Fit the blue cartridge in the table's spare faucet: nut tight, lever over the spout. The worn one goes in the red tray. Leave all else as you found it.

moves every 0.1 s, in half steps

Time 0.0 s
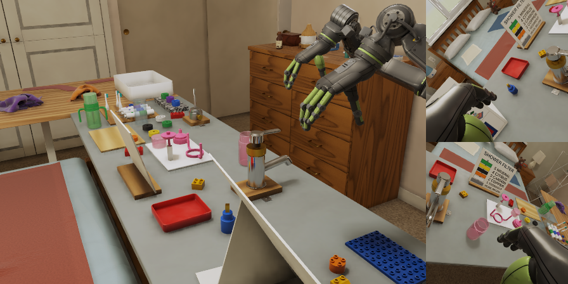C522 R571574550501600500400501501096t515488623i521606624m504606625r487607622l472604602e637564602 L560568446500600500600500500096t515512623i521394624m504394625r487393622l472396602e628561398

R503502500 L503502500
R503498500 L503498500
R502488499e499486498 L502488499e498486501
R502474499e499470498 L502472499e500470500
R502462499e499458498 L503462500e500458500
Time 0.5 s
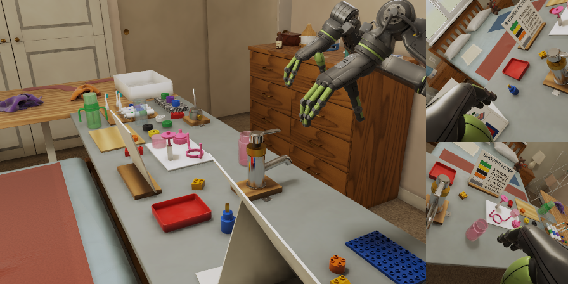C522 R571571550501600500400501501096t515488623i521606624m504606625r487607622l472604602e636561602 L560565446500600500600500500096t515512623i521394624m504394625r487393622l472396602e628558398

R503454500e500454497 L503454500e500454503
R503446500e498452494 L502448499e499452506
R503454500e499456496 L503454500e499454506
R502464499e499460498 L503462500e498460501
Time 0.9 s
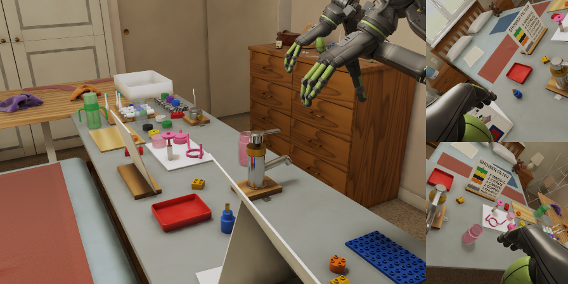C522 R571560550501600500400501501096t515488623i521606624m504606625r487607622l472604602e636551601 L560554446500600500600500500096t515512623i521394624m504394625r487393622l472396602e628548399

R502462499e499458498 L503462500e498460501
R503458500e499456498 L502460499e500458500
R504458499e499456498 L503458500e500456503
R503460500e499458498 L503460500e500458503
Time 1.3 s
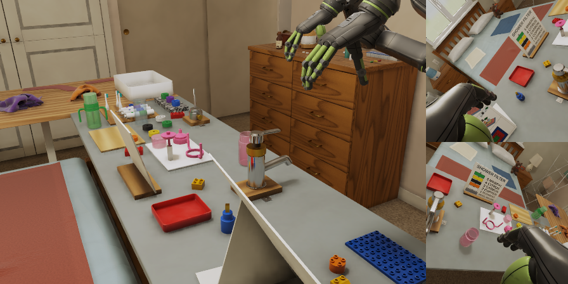C522 R571551550501600500400501501096t515488623i521606624m504606625r487607622l472604602e636542601 L560545446500600500600500500096t515512623i521394624m504394625r487393622l472396602e628539399

R503464500e499460498 L503462500e500460500
R502462499e499458498 L502462499e500458500
R502460499e499456498 L502460499e500458500
R503462500e500458500 L504462499e500458500
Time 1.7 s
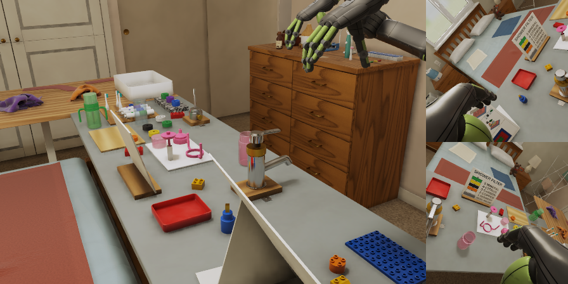C522 R571542550501600500400501501096t515488623i521606624m504606625r487607622l472604602e636533601 L560536446500600500600500500096t515512623i521394624m504394625r487393622l472396602e628530399

R503470500e500464503 L504470499e500464497
R503482500e500476503 L503482500e499476498
hold
hold
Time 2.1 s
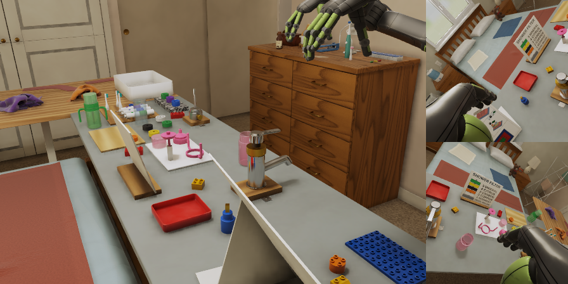C522 R571538550501600500400501501096t515488623i521606624m504606625r487607622l472604602e637527602 L560532446500600500600500500096t515512623i521394624m504394625r487393622l472396602e628525398

hold
hold
hold
B501499501
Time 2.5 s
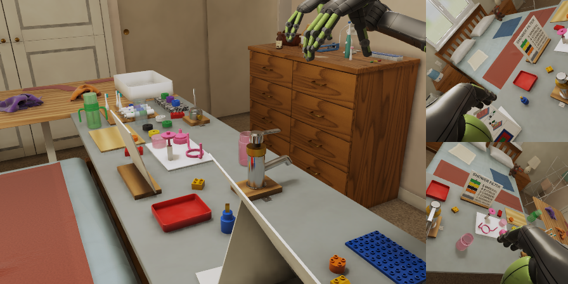C522 R571538550501600500400501501096t515488623i521606624m504606625r487607622l472604602e637527602 L560532446500600500600500500096t515512623i521394624m504394625r487393622l472396602e628525398

B504495504
B509487508
B514480514
B519473519
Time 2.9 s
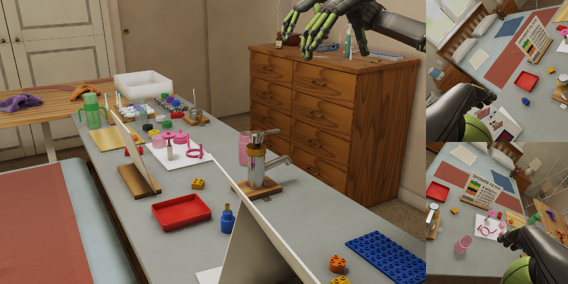C522 R567537551500600500400500499096t515488623i521606624m504606625r487607622l472604602e630527605 L559531447499600501600501502096t515512623i521394624m504394625r487393622l472396602e627525401

L498502507 B524466523
B529460527
R501502502 B533456530
B536453533
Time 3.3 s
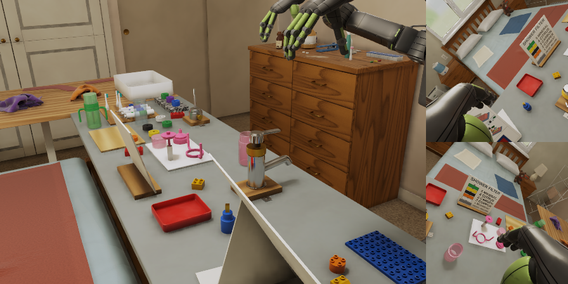C522 R550538557501600500400501491096t515488623i521606624m504606625r487607622l472604602e609528616 L550531453500600500599500510096t515512623i521394624m504394625r487393622l472396602e622525412

B538450536
B540447537
B541445538
B541445538
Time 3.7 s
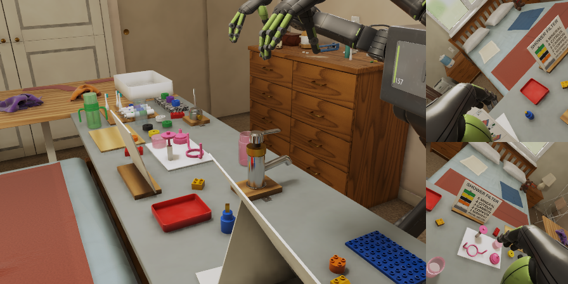C522 R526538563501600500402501479096t515488623i521606624m504606625r487607622l472604602e578527628 L537532459500600500598500521096t515512623i521394624m504394625r487393622l472396602e614525427

B540446538
B539447537
B538450536
B535453533
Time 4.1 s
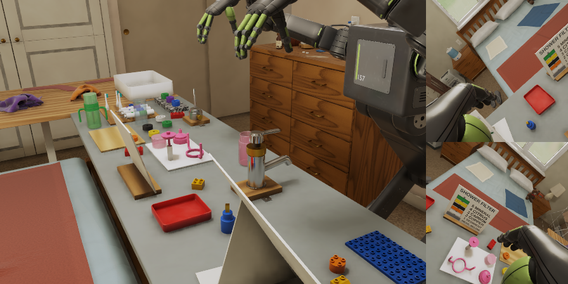C522 R501538566501600500405501468096t515488623i521606624m504606625r487607622l472604602e546527636 L525531464500600500595500533096t515512623i521394624m504394625r487393622l472396602e604525440

B532457530
B528462526
B523468522
B518474518
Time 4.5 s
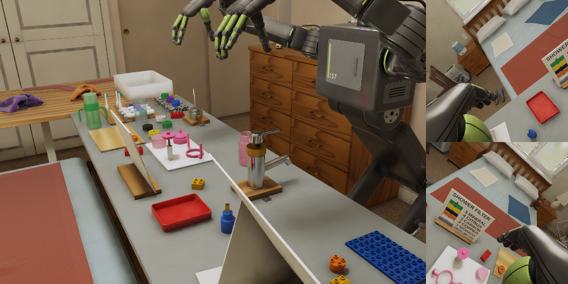C522 R483538566501600500408501461096t515488623i521606624m504606625r487607622l472604602e522527640 L514532467500600500592500540096t515512623i521394624m504394625r487393622l472396602e596525449

B514481514
B509488508
hold
hold
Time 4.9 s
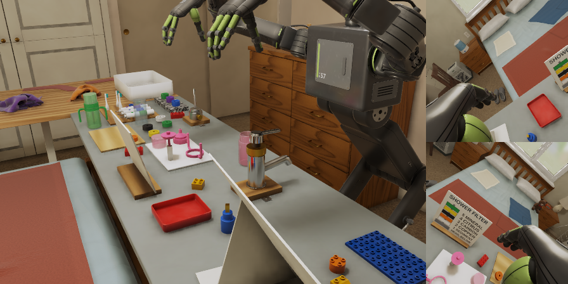C522 R476538566501600500409501458096t515488623i521606624m504606625r487607622l472604602e514527640 L511532467500600500590500543096t515512623i521394624m504394625r487393622l472396602e593525452

hold
hold
hold
hold
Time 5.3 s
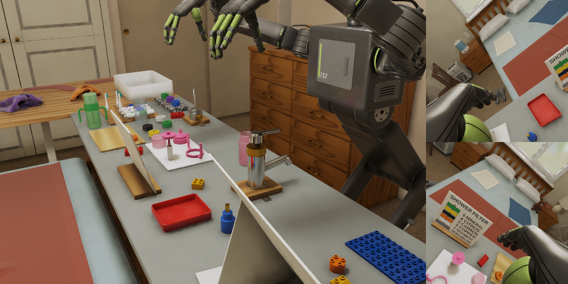C522 R477538565501600500409501458096t515488623i521606624m504606625r487607622l472604602e514527640 L512531467500600500590500543096t515512623i521394624m504394625r487393622l472396602e594525452

hold
hold
hold
hold
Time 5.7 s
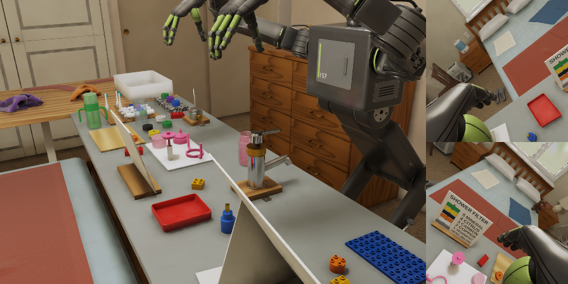C522 R477538565501600500409501458096t515488623i521606624m504606625r487607622l472604602e514527640 L512531467500600500590500543096t515512623i521394624m504394625r487393622l472396602e593525452

Ri501500500r500492501l500499501
Ri502500500m501500500r500462496l502480507
Rm502500500r502437471l505448499
Ri502500500m502500500r502445450l507437472
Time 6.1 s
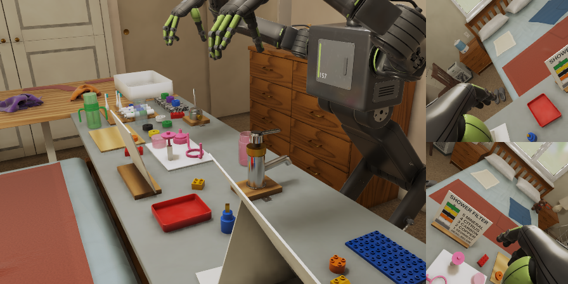C522 R477538565501600500409501458096t515488623i523605624m505606625r488555608l475568608e514527640 L512531467500600500590500543096t515512623i521394624m504394625r487393622l472396602e593525452

Rr502471450l505456452
Rr501494471l502485459
Rl500500480
Rr501501497
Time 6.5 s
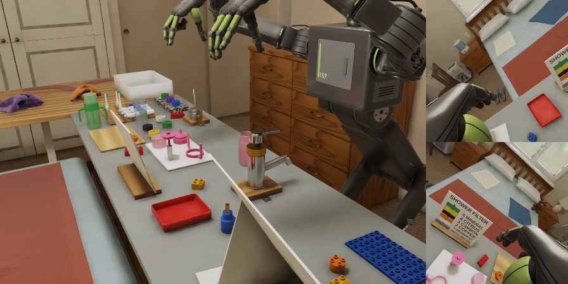C522 R477538565501600500409501458096t515488623i524605624m506606625r490540567l478539561e514527640 L512531467500600500590500543096t515512623i521394624m504394625r487393622l472396602e593525452

Rl501500498
Rr500500499 Li501500500r500508501l500501501
Li502500500m501500500r500538496l502520507
Lm502500500r502563471l505552499
Li502500500r502555450l507563472
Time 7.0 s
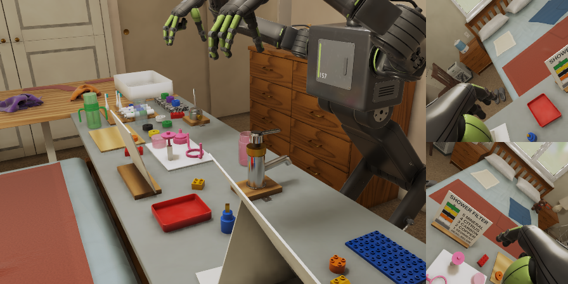C522 R477538565501600500409501458096t515488623i524605624m506606625r490540566l479539560e514527640 L512531467500600500590500543096t515512623i523395624m505394625r487431617l473418609e593525452

Lr502529451l505543453
Lr501506474l502516460
Ll500501483
Lr501500498l501500497
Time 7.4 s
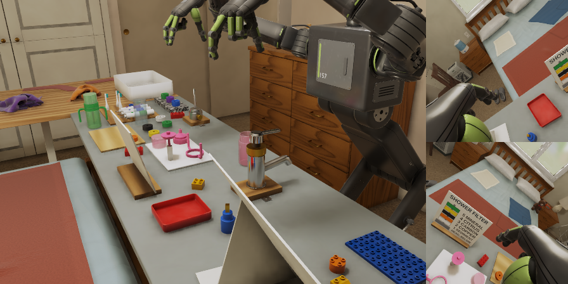C522 R477538565501600500409501458096t515488623i524605624m506606625r490540566l479539560e514527640 L512531467500600500590500543096t515512623i524395624m506394625r490460570l478462563e593525452

R505504496500498500500t500511501i500485501m500488500 L507506499500504500500t500489501i500515501m500512500r500500496l501499497
R511508489500494500500 L515512496500514500500t500488501
R523514471500488500500t500513501i500487500m500488500 L528524490500528500500t500487501i500513500m500512500
R536522451500482500500t500512500i500490500m500488500 L543538484500546500500t500489500i500503500m500511500l500500499
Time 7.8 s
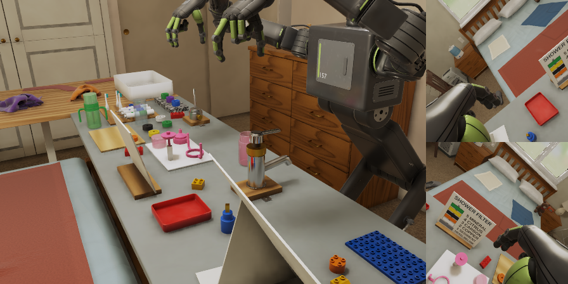C522 R479539563501600500411501454079t515499624i524590625m506595625r490540566l479539560e514528639 L515534466500600500595500532078t515501624i524410625m506405625r490460566l479461560e597528449

R546532433500476500500t500513500i500490500m500488500 L558552477500564500500t500494500i500504500m500505500
R555538421500470500500t500511500i500495500m500489500 L570564473502578499500t500495500m500505500
R560540414498468501500t500504500i500496500m500495500 L576568473503584500500t500494500l500500499
R561542413498466501500t500499500i500499500m501500500 L574568475503586500500t501480499i499509500m500509499r500499498l500500498e567552475
